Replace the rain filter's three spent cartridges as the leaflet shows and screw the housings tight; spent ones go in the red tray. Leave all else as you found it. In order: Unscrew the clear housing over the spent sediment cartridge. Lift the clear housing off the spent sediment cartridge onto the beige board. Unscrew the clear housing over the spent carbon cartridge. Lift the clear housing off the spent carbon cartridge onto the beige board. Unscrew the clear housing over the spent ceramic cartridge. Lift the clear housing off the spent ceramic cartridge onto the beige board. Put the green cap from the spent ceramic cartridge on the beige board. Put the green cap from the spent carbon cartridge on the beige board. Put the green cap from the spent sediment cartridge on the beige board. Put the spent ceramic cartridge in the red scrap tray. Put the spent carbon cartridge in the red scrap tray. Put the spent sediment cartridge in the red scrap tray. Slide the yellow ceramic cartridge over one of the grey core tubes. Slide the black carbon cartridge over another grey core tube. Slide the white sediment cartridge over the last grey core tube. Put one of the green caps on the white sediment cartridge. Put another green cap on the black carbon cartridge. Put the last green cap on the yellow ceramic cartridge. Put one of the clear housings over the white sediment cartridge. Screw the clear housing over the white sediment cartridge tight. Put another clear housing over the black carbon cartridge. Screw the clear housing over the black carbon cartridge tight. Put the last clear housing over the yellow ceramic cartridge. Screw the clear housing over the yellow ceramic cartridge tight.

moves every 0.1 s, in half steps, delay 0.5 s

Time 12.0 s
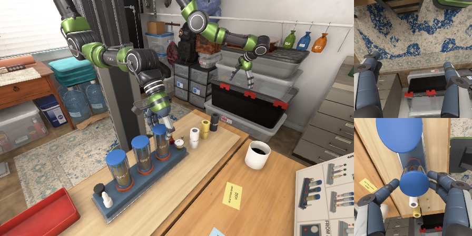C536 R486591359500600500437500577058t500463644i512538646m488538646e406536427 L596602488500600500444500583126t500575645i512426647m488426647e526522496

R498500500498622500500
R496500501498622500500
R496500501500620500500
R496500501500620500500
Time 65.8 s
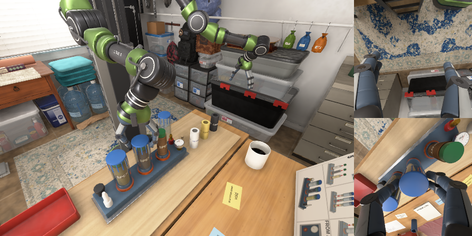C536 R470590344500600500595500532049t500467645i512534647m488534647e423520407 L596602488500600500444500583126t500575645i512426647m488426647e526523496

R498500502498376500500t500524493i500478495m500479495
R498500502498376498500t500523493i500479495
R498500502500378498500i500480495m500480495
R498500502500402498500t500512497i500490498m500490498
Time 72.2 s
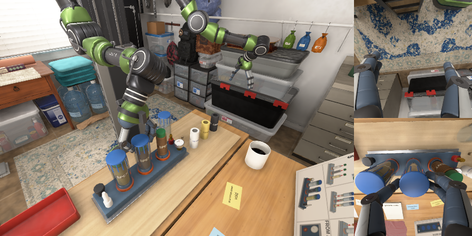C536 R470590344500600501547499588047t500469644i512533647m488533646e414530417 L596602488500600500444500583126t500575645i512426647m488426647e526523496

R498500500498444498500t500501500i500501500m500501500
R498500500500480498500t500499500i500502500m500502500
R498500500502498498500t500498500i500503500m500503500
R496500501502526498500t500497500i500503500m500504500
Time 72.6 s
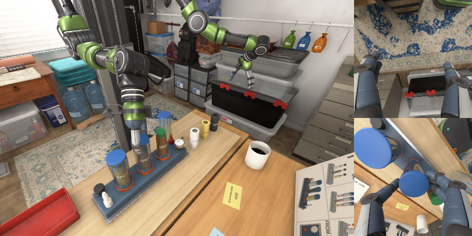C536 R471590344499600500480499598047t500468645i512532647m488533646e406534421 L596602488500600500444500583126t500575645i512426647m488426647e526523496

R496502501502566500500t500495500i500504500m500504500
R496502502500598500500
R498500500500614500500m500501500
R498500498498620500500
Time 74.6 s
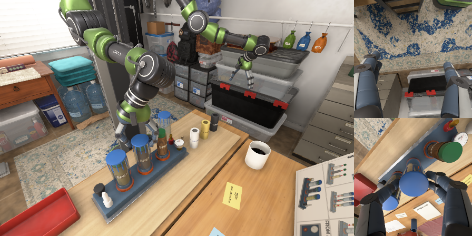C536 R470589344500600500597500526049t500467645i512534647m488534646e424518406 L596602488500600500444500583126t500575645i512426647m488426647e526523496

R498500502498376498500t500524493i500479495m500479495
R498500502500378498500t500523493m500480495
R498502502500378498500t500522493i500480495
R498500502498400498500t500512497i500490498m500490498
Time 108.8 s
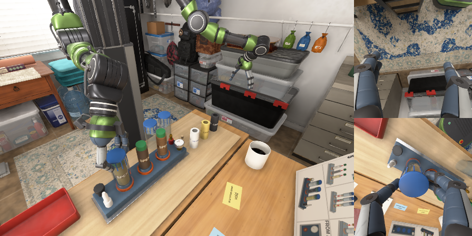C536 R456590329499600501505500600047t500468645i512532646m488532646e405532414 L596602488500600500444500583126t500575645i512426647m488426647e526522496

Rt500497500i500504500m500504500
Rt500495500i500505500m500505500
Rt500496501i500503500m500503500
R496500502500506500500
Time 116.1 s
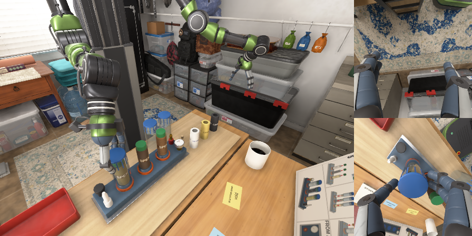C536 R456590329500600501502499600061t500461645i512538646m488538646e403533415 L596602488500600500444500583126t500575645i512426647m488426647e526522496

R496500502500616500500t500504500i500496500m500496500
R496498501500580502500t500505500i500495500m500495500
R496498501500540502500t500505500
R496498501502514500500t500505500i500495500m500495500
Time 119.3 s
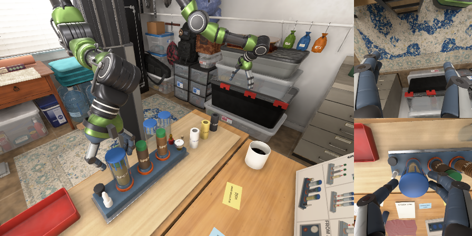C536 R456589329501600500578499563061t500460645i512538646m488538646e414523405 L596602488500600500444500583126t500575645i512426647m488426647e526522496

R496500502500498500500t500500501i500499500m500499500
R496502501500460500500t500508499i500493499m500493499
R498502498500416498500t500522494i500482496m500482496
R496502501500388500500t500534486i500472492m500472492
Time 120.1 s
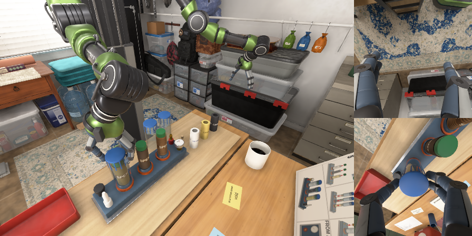C536 R456589329500600500599500510051t500466645i512534647m488534646e420515397 L596602488500600500444500583126t500575645i512426647m488426647e526523496

R498500502498376500500t500524493i500478495m500479495
R498502502498376498500t500523493i500480495m500480495
R498500500498382498500t500523494m500481496
R498498498498420496500t500522494i500481496m500482496
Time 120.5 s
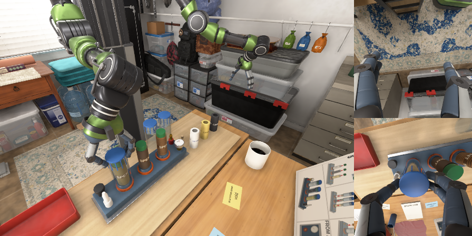C536 R456589329500600501568499574047t500469644i512533646m488533646e412526408 L596602488500600500444500583126t500575645i512426647m488426647e526523496

R498494498498460498500t500521494i500482496
R498494500500488498500
Rt500520495
R498500500
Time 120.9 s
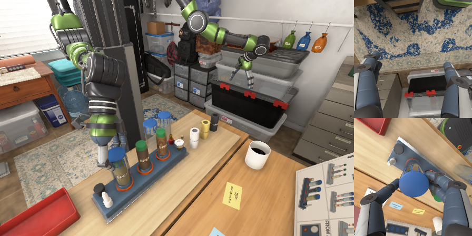C536 R456589329499600501496499600047t500468644i512532646m488532646e403533415 L596602488500600500444500583126t500575645i512426647m488426647e526523496

hold
hold
hold
hold
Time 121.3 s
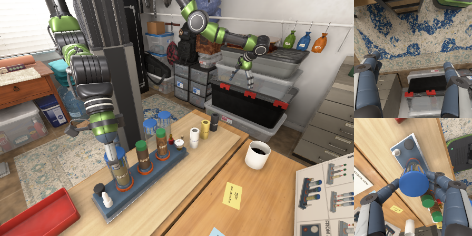C536 R456588329500600500461500592047t500468644i512532647m488533646e400535416 L596602488500600500444500583126t500575645i512426647m488426647e526522496

R498480500i500483496m500483497
R498454500
R498420500m500483496
R496396501
R496380501t500519495m500483496
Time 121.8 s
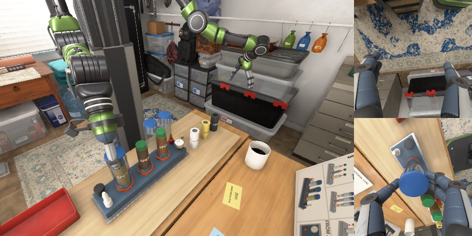C536 R456588329500600500461500592047t500468645i512532647m488532646e400535416 L596602488500600500444500583126t500575645i512426647m488426647e526522496

R497380504
R499394522
R500414546
R502444578
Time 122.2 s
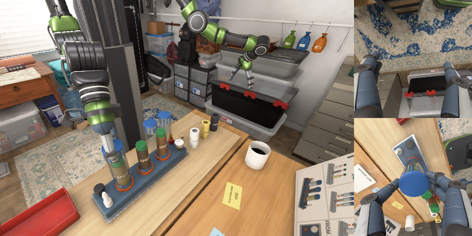C536 R456578328500600500461500592047t500468645i512532647m488533647e400534416 L596602488500600500444500583126t500575645i512426647m488426647e526522496

R503472604
R503494621
R502504623502502500500
R502510609
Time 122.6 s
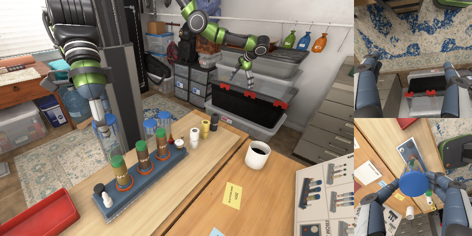C536 R456557331500600500461501592047t500468644i512532647m488533646e402533414 L596602488500600500444500583126t500575645i512426647m488426647e526522496

R501510589
R500508564
R500506544
R500504528
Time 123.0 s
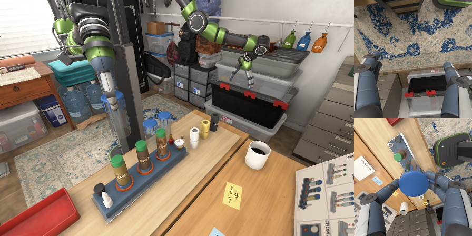C536 R457552349500600499461501592047t500468644i512532647m488533646e400537422 L596602488500600500444500583126t500575645i512426647m488426647e526522496

R498502516
hold
hold
hold
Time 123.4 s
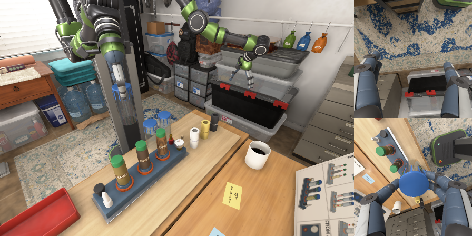C536 R458553366500600500462500592047t500468644i512532647m488533646e395541433 L596602488500600500444500583126t500575645i512426647m488426647e526522495

hold
R498508500e505504495 L498506500e500506498
R496518501e505514495 L498518500e502516498
R496532501e505528495 L498530500e502530498
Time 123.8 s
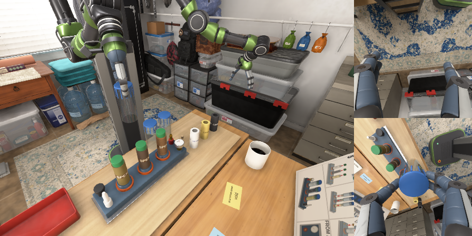C536 R458554368500600500462500592047t500468645i512532647m488533647e394541434 L596602488500600500444500583126t500575645i512426647m488426647e526522495

R496544501e505540495 L498542500e502540498
R498556500e504546498 L498554500e504546498
R498562500e502550498 L498562500e506546497
R498558500e504550498 L498558500e504548498
R496552501e505548495 L496552501e500550500
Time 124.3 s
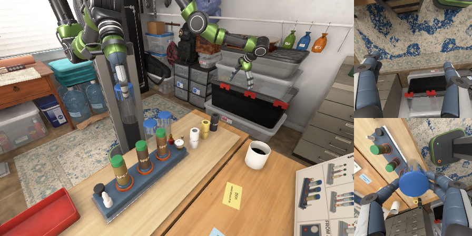C536 R458556368500600500462500592047t500468644i512532647m488533646e394542434 L596604488500600500444500583126t500575645i512426647m488426647e526523496

R496548501e505548495 L498548500e500550500
R496548501e505548495 L498550500e500548500
R496550501e505548495 L498552500e502548500
R498552500e505548495 L498552500e502548500
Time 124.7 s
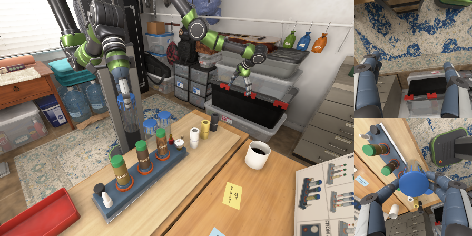C536 R458567367500600500462500592047t500468644i512532647m488533646e394553435 L596615488500600500444500583126t500575645i512426647m488426647e527533495

R498552500e505548495 L498550500e500548500
R498550502e505548495 L498548500e500548500
R496548502e505546495 L498548500e500550500
R496548501e505548495 L498548500e500550500
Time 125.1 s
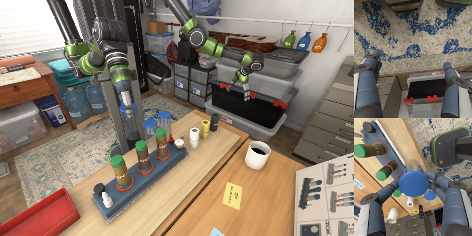C536 R458576367500600500462500592047t500468644i512532647m488533646e394562435 L596625488500600500444500583126t500575645i512426647m488426647e527542495

R496548501e507548493 L498548500e500550500
R498550500e507548495 L498550500e500550500
R498550500e505548495 L498550500e500550500
R498544500e507546493 L498544500e498552500
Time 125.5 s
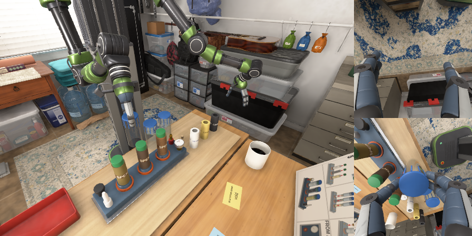C536 R458584368500600500462500592047t500468645i512532647m488533646e394568435 L596632488500600500444500583126t500575645i512426647m488426647e527549495

R498534500e511542491 L498534502e496550501
R498520500e509526491 L498520502e496534501
hold
hold
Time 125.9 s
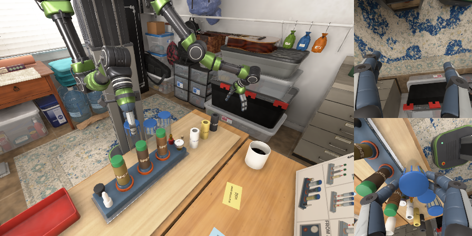C536 R458593368500600500462500592047t500468644i512532647m488533646e394578435 L596641488500600500444500583126t500575645i512426647m488426647e527558495

hold
hold
R496504501
R496510501
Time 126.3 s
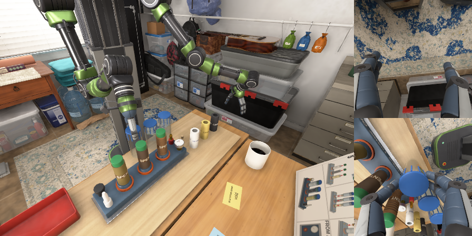C536 R458598367500600500462500592047t500468644i512532647m488533646e394586434 L596647488500600500444500583126t500575645i512426647m488426647e526568496

R496518502
R496520502
R496520502498498500500t500514497i500487497m500487497 L498500500
Rt500505499i500496499m500496499
Rt500499500i500501500m500501500
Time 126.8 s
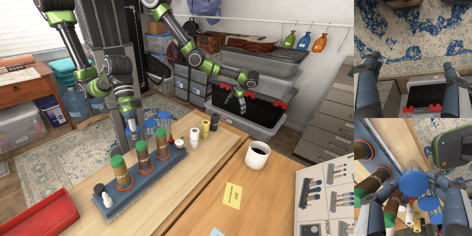C536 R458599368500600500462500592047t500468645i512532647m488533646e394586434 L596647488500600500444500583126t500575645i512426647m488426647e526567496

Rt500498500i500502500m500502500
Rt500497500i500503500m500503500
Rt500496500i500504500m500504500
Rt500491500i500508500m500508500
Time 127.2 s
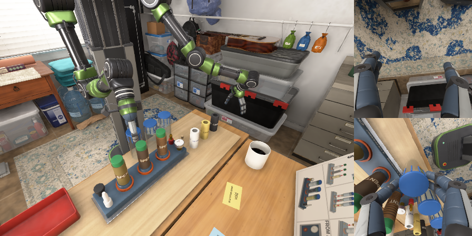C536 R458602368500600500461500592048t500468645i512532647m488533647e393586436 L596647488500600500444500583126t500575645i512426647m488426647e526567496

Rt500493501m500506500
Ri500504500
hold
hold
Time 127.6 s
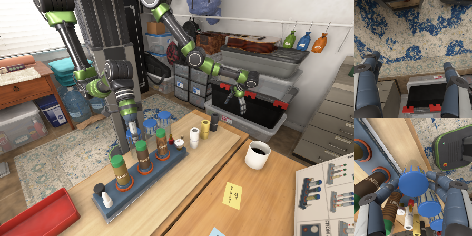C536 R458602368500600499461500592054t500464645i512535646m488535646e393586436 L596647488500600500444500583126t500575645i512426647m488426647e526567495

hold
R498484500
R498464498t500504500i500496500m500496500
R497442492500502500500t500512500i500489500m500489500
R495432480500504500500t500504500i500497500m500497500
R496432452500506500500t500516497i500488498m500488498
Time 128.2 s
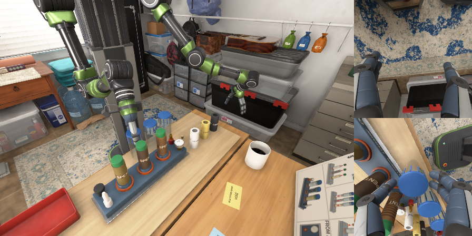C536 R458602368500600500461500592068t500457646i512541647m488541646e393586436 L596647488500600500444500583126t500575645i512426647m488426647e526567495

R494442424500508500500t500505500i500495500m500495500
R493456402500508500500t500513498i500490499m500490499
R492466392500508500500t500498501i500500501m500500501
R492474390500508500500
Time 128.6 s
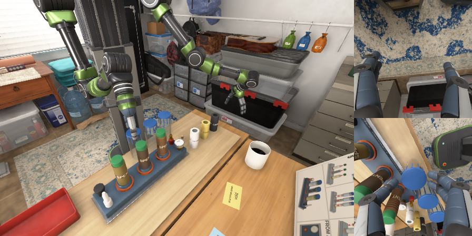C536 R458595367500600499461501592055t500463646i512536647m488536647e395586434 L596647488500600500444500583126t500575645i512426647m488426647e526567495

R490480394500508500500
R490490408i500501500
R493500426498506500500
R494508450
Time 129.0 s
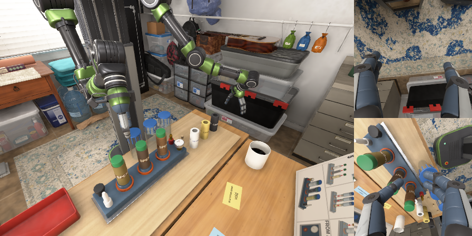C536 R457584350500600500466500594036t500474644i512528646m488527646e404580419 L596647488500600500444500583126t500575645i512426647m488426647e526567495

R496514470
R496514486500502498500
R497512494
hold
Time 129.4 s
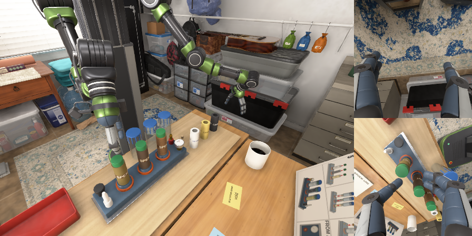C536 R456581334500600501470499595043t500469645i512530647m488530647e407574410 L596647488500600500444500583126t500575645i512426647m488426647e526567496

hold
hold
R498512500
R496524499
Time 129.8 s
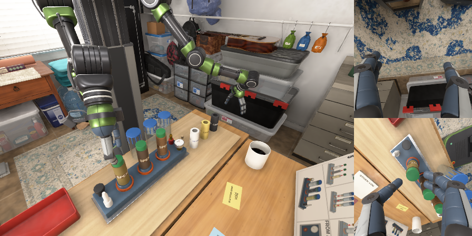C536 R456583329500600500472500596044t500469645i512530646m488530647e408572407 L596647488500600500444500583126t500575645i512426647m488426647e526567496

R496532499
R496530501t500504500i500496500m500496500
R498524500498500500500t500505500i500495500m500495500
R498518500m500495500
Rt500505500i500495500m500495500
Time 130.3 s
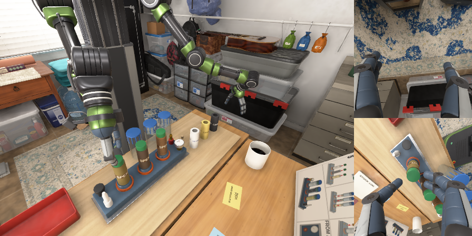C536 R456584329500600500472500596044t500469645i512530646m488530647e407573407 L596647488500600500444500583126t500575645i512426647m488426647e526567496

Rt500505500i500495500m500495500
Rt500505500i500495500m500495500
Rt500502500i500495500m500495500
Ri500499500m500499500
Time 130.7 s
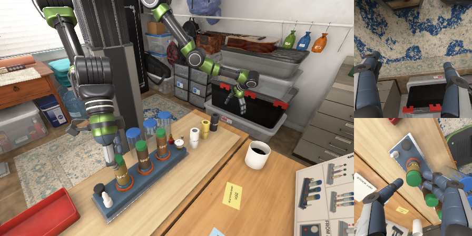C536 R456590328500600500472500596037t500473645i512526646m488527647e406574409 L596647488500600500444500583126t500575645i512426647m488426647e526567496

R496500502t500505498i500497499m500497499
R496484501t500509497i500495498m500495498
R494466501t500509497i500494498m500494498
R478460499500502500500i500494498m500493498
